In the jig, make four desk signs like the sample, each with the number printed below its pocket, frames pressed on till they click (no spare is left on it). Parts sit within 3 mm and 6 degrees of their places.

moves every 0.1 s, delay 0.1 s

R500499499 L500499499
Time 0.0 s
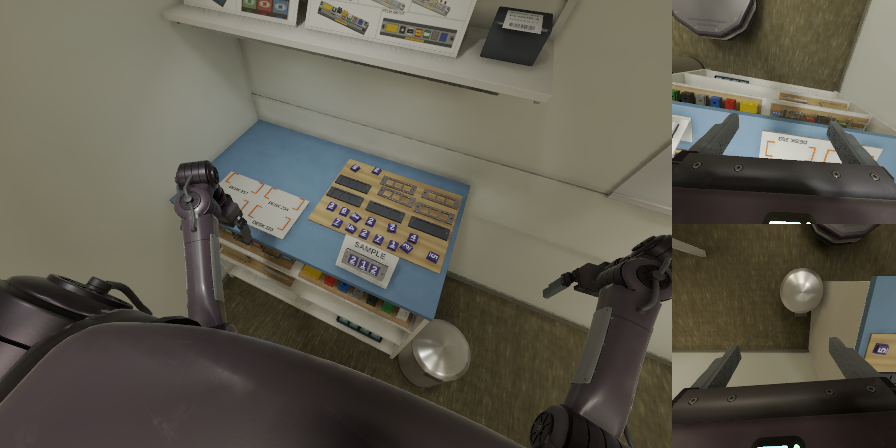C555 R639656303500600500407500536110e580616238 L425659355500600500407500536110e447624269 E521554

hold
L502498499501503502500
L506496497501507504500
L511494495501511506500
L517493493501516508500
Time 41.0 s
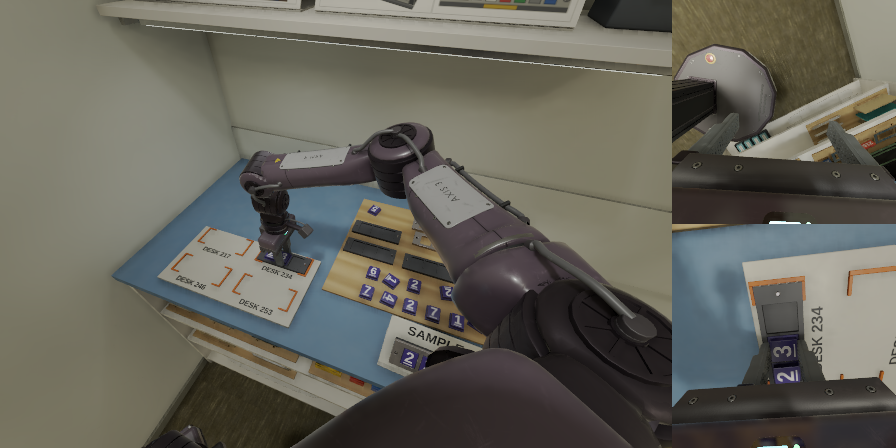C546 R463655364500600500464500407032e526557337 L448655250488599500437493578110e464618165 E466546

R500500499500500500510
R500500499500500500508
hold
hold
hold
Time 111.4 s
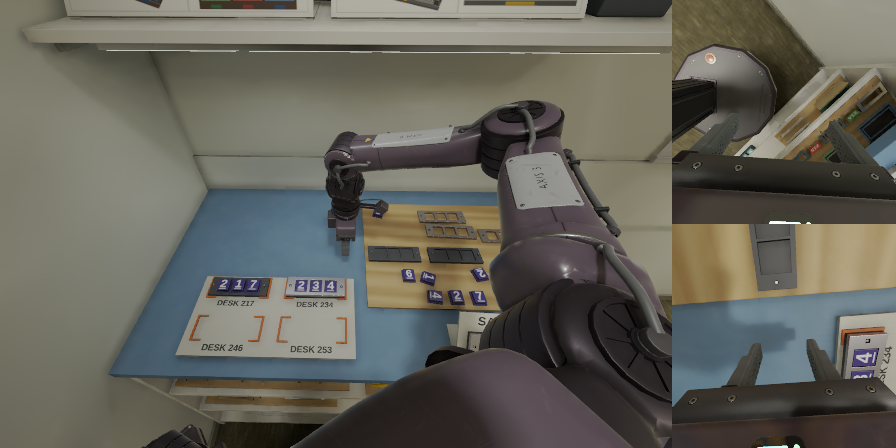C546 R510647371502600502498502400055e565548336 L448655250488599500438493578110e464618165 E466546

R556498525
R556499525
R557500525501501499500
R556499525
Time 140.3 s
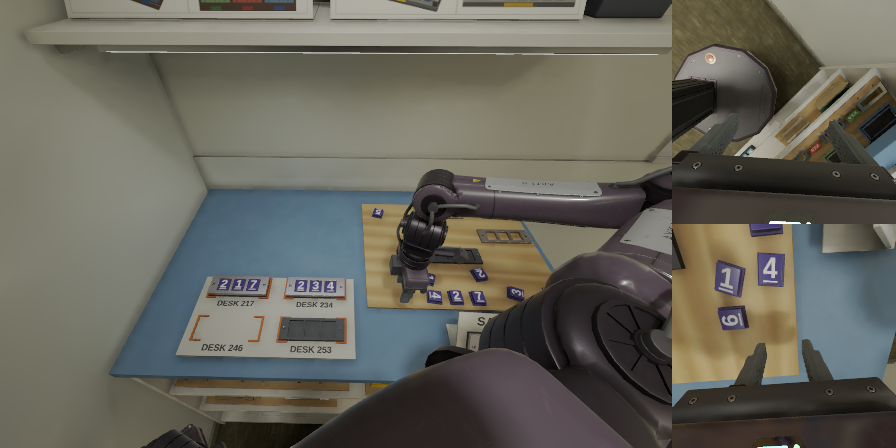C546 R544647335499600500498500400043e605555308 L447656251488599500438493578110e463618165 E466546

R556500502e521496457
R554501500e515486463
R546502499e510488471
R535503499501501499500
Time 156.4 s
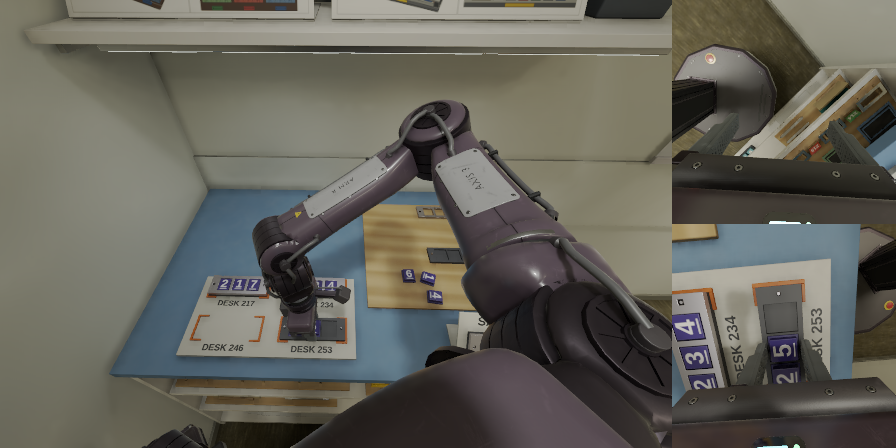C546 R487655314513599498498498400040e537550339 L448656250488599500437493578110e464618165 E466546

R501488499
R502486500500499501500
R506488502501498503504
R516490506501496504500
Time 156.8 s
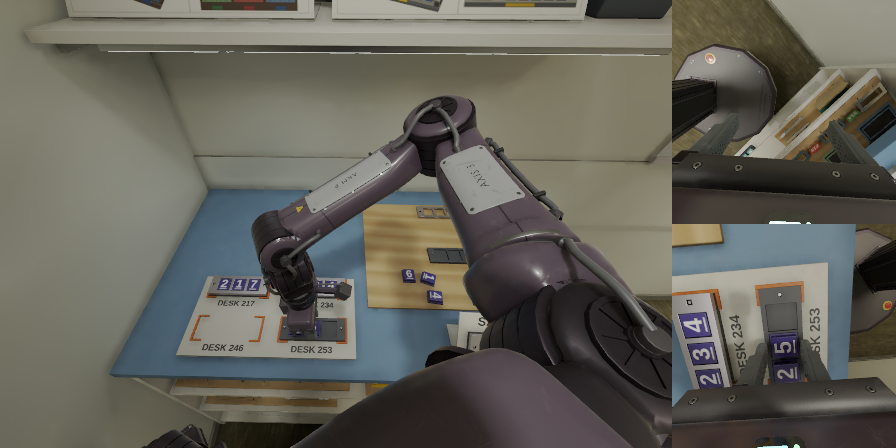C546 R487651314512599498499498400040e539548339 L448656250488599500437493578110e464618165 E466546

R527491511500493505500
R539494515500489506500
R549497517500486505500e569497485
R554499517500485504500
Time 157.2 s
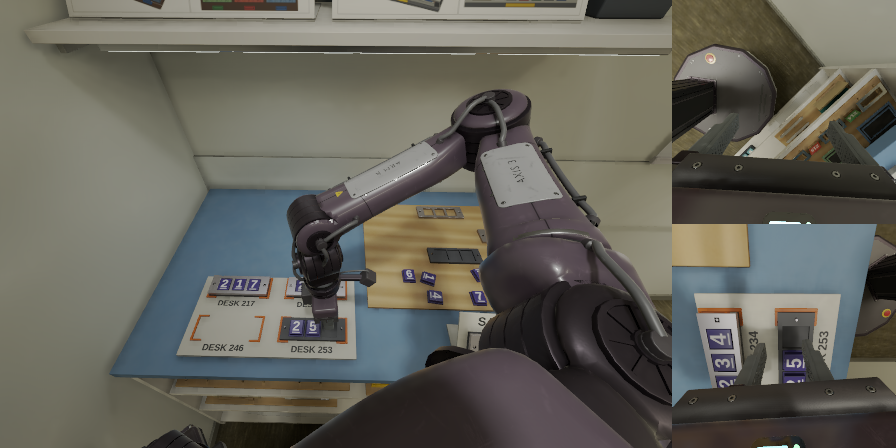C546 R498647319505600500510499400044e559546338 L448656250489599500437493578110e464618165 E466546

R555499517500485503500
R555500515500485501500
R556500514501485500500
R556499513501485500500
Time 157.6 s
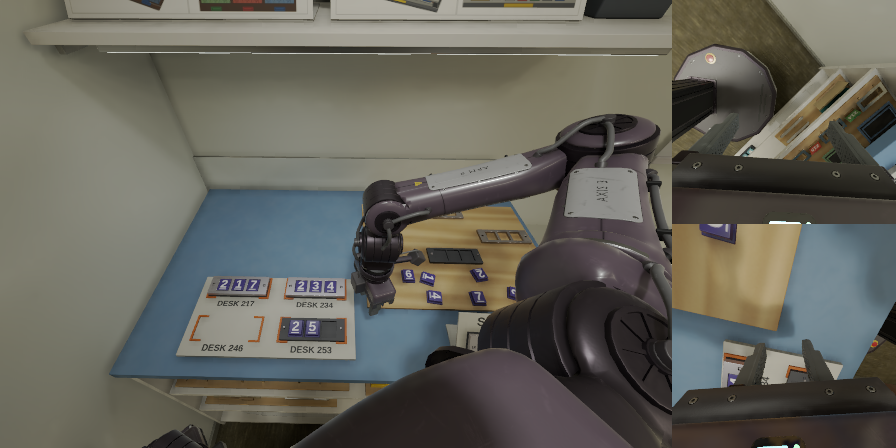C546 R522647327500600500532500405044e589549324 L448656250488599500438493578110e463618165 E466546

R557499512500484499500
R558500511500484499500e533511451
R558500509500485499500e526497455
R559499508501485499500e519487460
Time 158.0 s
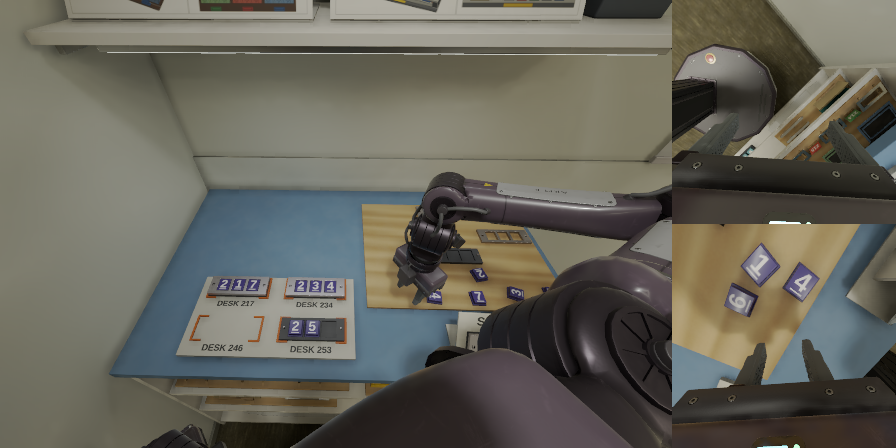C546 R547647333499600500554500416044e609557300 L447656251488599500438493578110e463618166 E466546

R558498508501485500500e513487463
R558499506501485500500
R557499505501484499500
R558499503500484499500
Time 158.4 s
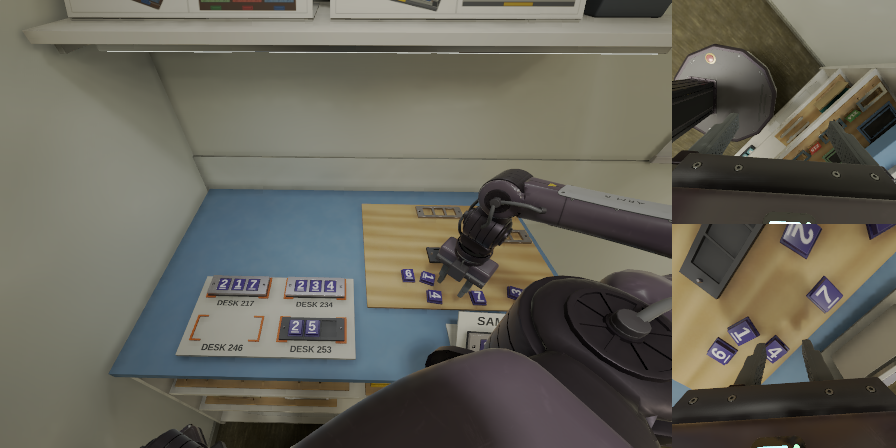C546 R574647337499600500571501430044e616552283 L447656251488599500437493578110e463618166 E466546

R558500502500485500500e503493479
R557501501501485500500e502495482
R554501500501485500500e501495488
R546502498500488499500e501495493
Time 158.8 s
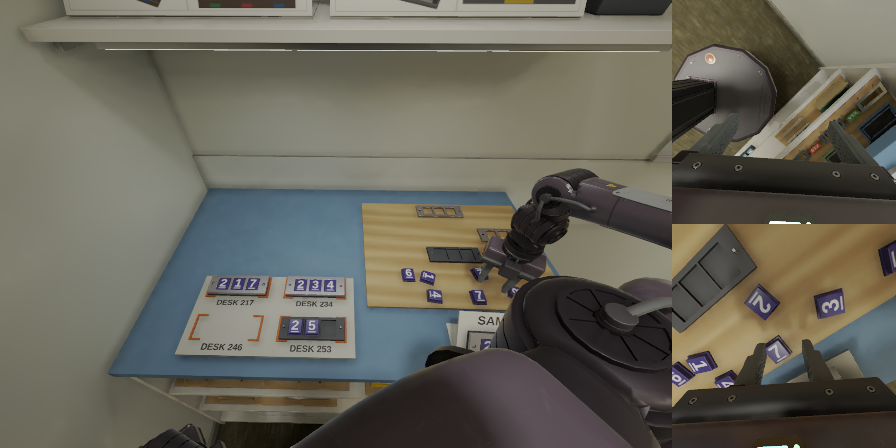C546 R599647338499600500586501449044e617547273 L447655251488599500438493578110e464618166 E466546

R535503498500491499500
R520502498500494500500
R509501498
R503499499
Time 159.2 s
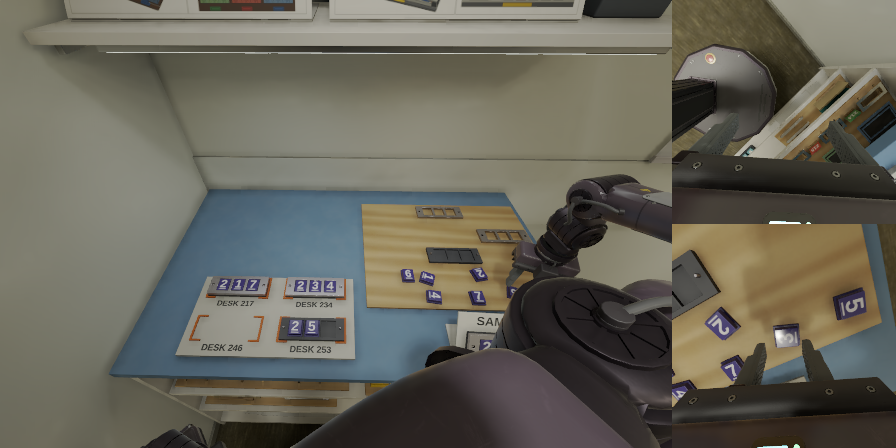C546 R615649338499600500592500462044e617547272 L447656251488599500437493578110e463618166 E466546

hold
hold
hold
R499506500
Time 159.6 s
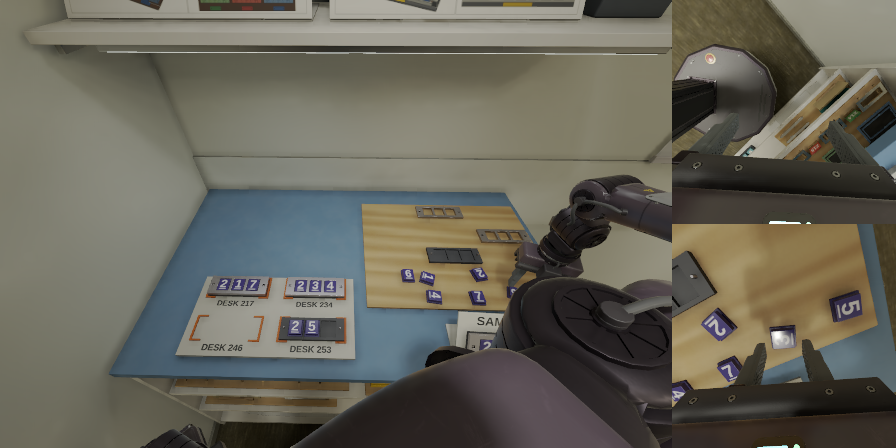C546 R616649338500600500593500462044e617546272 L447656251488599500437493578110e463618166 E466546

R498513500
R499515499
R499514499
R499510499
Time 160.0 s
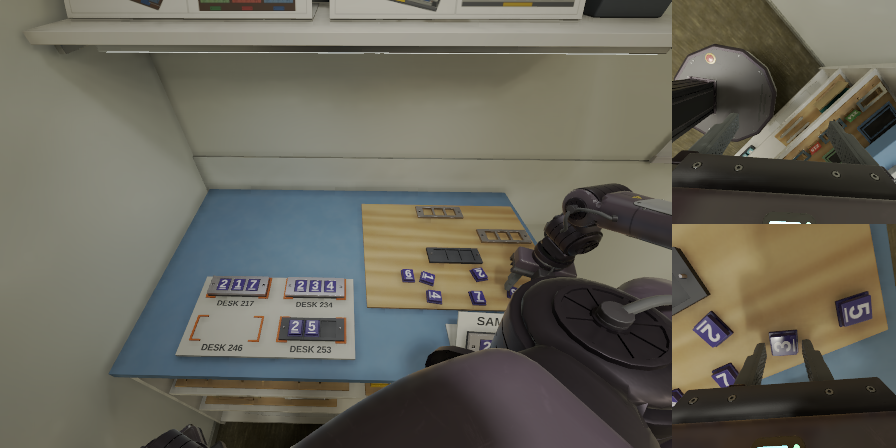C546 R616655338500600500592500462044e617547274 L447656251488599500437493578110e463618166 E466546

R499505499501499499460
R500501499501499499460
R500500499500500500460
hold
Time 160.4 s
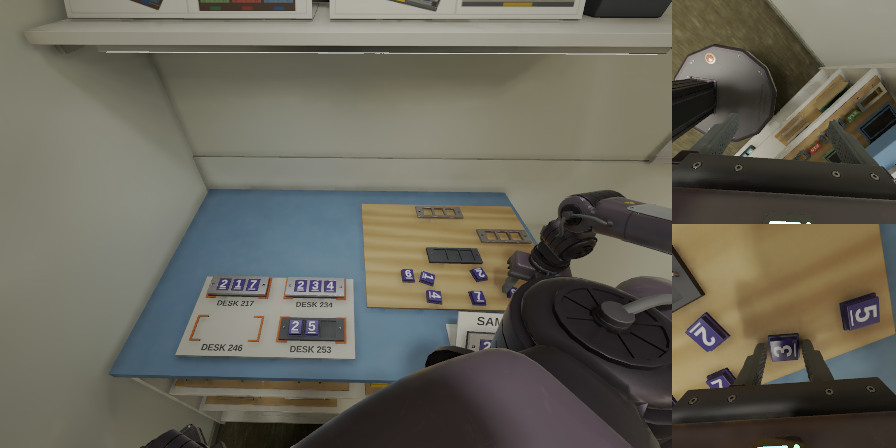C546 R616657338500600501593500463044e617548275 L447656251488599500437493578110e463618166 E466546

R499499499
R500499499500500500467
R500498499
R499492499
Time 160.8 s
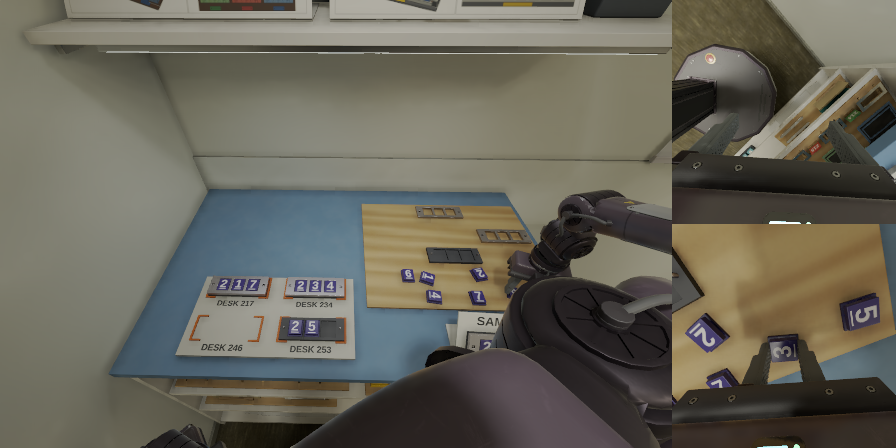C546 R616657338500600500593500463032e617548275 L447656251488599500437493578110e463618166 E466546

R499486499e501500493
R497484499500501500500
R493483499500502500500
R482485499500505500500
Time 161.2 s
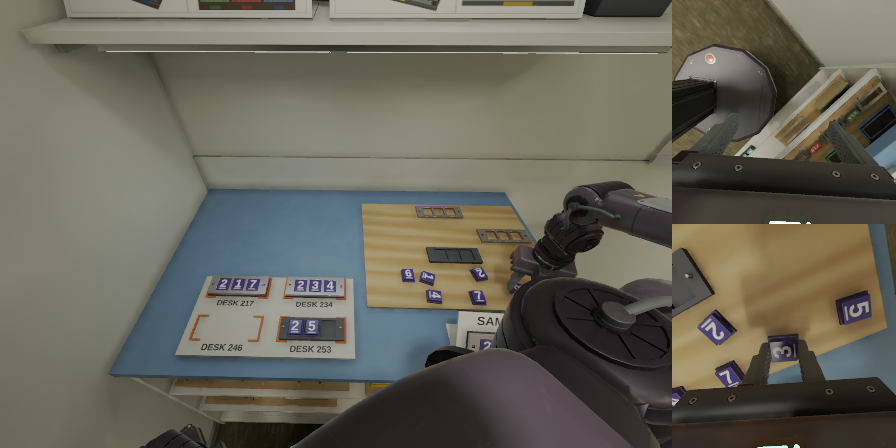C546 R615651338500600500592500462032e617547273 L447656251488599500438493578110e463618166 E466546

R468489499500509500500
R455493499500512500500
R445496499500514500500e499510511
R440498499500516500500e498510518
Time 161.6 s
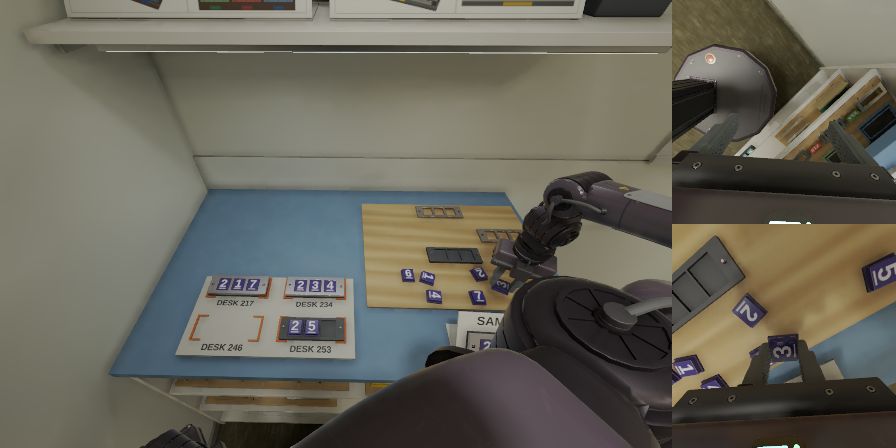C546 R599647338500600501586500448032e617547272 L447656251488599500437493578110e463618166 E466546

R439499498499517500500e497510524
R439499496499517501500
R439499495500517501500
R439499494500517500500
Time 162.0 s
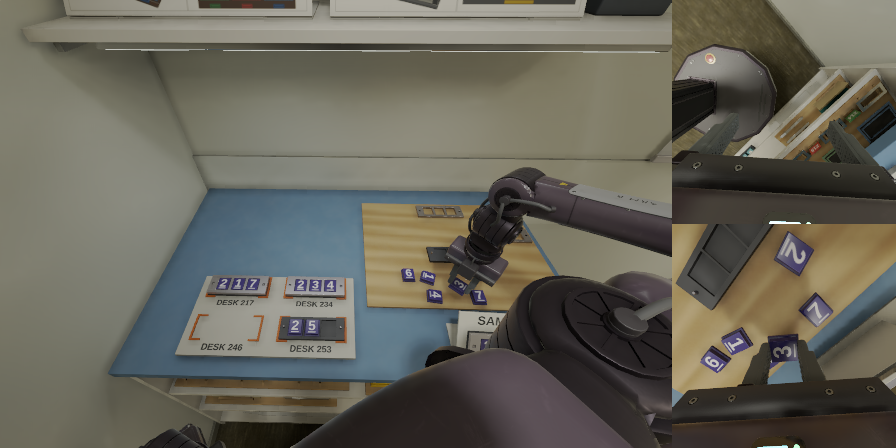C546 R572646337500600500570500428032e616551282 L447655251488599500438493578110e464618166 E466546

R439499493500517500500
R440499491500517500500
R440499489500517500500
R440499488500517500500
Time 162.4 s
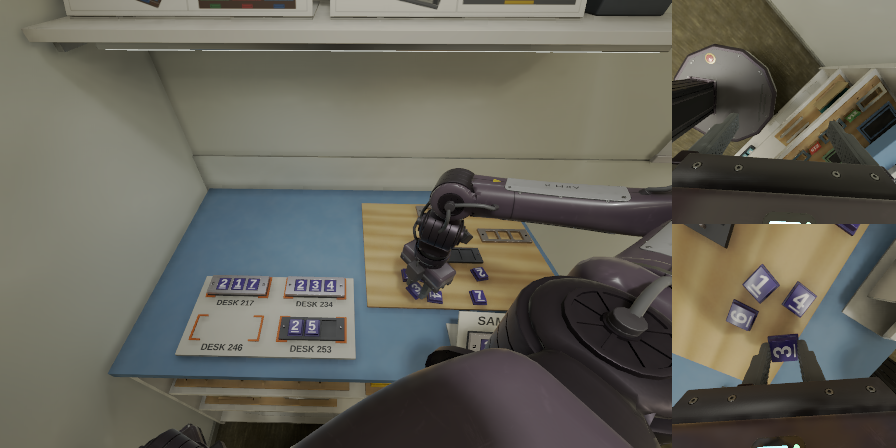C546 R545646334501600500549500413032e609553301 L447655251488599500437493578110e464618166 E466546

R440499486500517501500e460503548
R441499483500518501500e454503544
R443499480500518500500e450504541
R445501475500517500500e444501537
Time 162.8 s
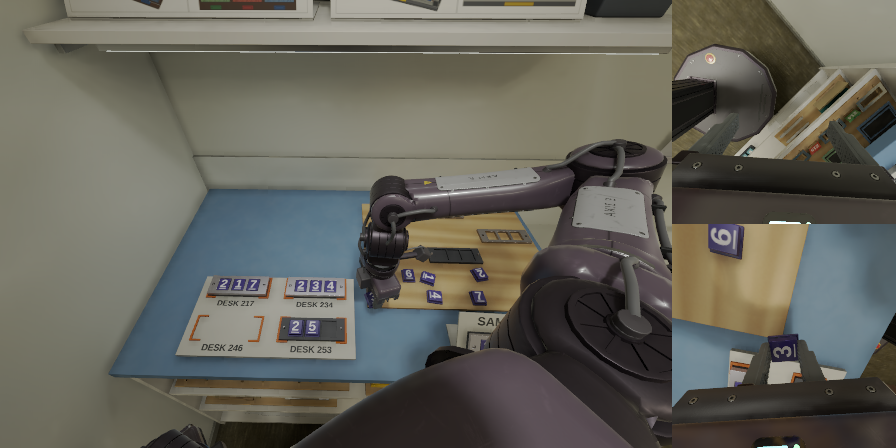C546 R519647328501600500524500403032e591555322 L447656250488599500437493578110e463618165 E466546

R448502474500516501500e441496530
R459504475500513500500e447495522
R470504478500510500500e458496514
R483503485500507501500e476499506
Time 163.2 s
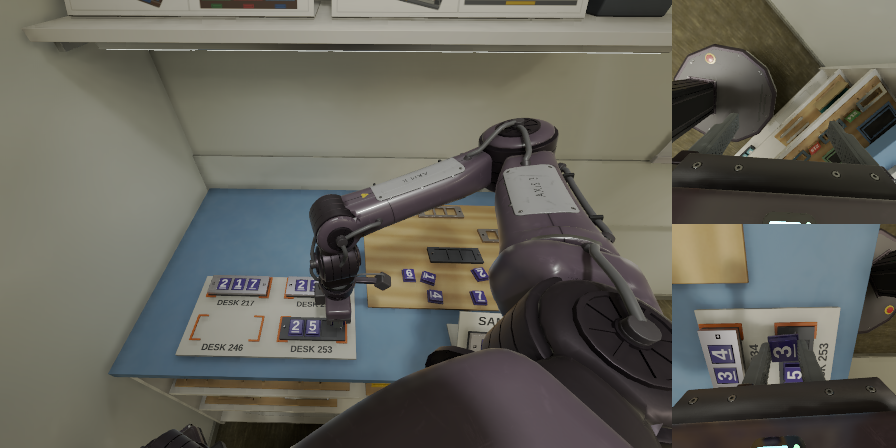C546 R499648317501600500503500400032e566554336 L448655250488599500437493578110e464618166 E466546

R493502491
hold
R499499499500500500500
hold
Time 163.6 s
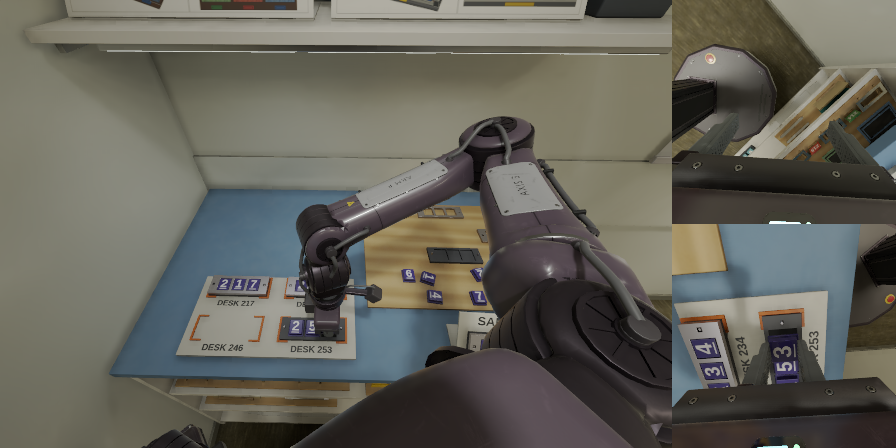C546 R496650314500600500499500400032e559555338 L448656250488599500438493578110e463618165 E466546

hold
R501505499500501500500
R501510500
R501509500
